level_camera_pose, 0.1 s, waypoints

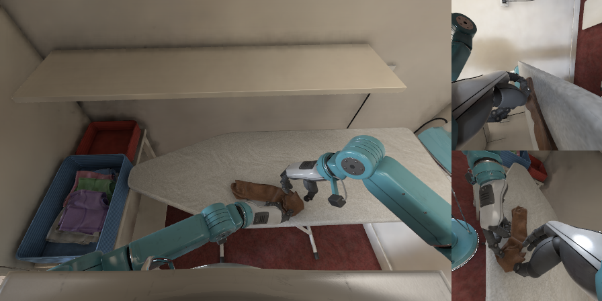R 206 541 238, 15 97 -19, -73 24 64, 41, tips 15 19 124, 21 75 126, 4 75 125. L 140 601 231, 32 64 70, -94 14 31, 0, tips 32 -78 94, 29 -110 121, 5 -40 64. Base. Head 0 54. Camera 1503, 0 81 58, 100 0 0
R552635310515597481427524564041t500500500i500500500m500500500 L535650308532564570406514531000t500500500i500500500m500500500 B500500500 E500500

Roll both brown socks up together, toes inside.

R553636307504600494431508572040 L535650308532564570406513532000t501501500m500501500 E499500
